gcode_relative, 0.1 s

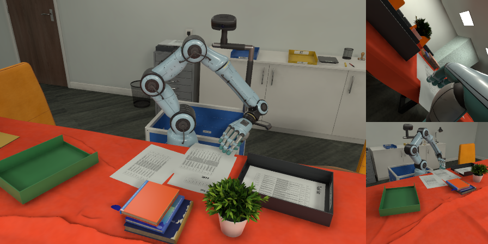R 332 267 -2, 36 -37 -86, 89 -15 44, 114, tips 17 -13 147, 25 123 149, 4 124 149, -15 125 145, -34 123 122. Camera 1535 403 730, -86 -27 -44, -30 95 1

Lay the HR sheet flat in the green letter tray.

G91 G1 X-0.3 Y-1.8 Z0.0 A0.2 B-0.7 C0.5 S114.2
M100 (thumb) 0.0 2.8 0.5
M100 (index) -0.4 -2.5 0.7
M100 (middle) 0.0 -1.2 0.0
M100 (little) 0.0 -1.1 0.4
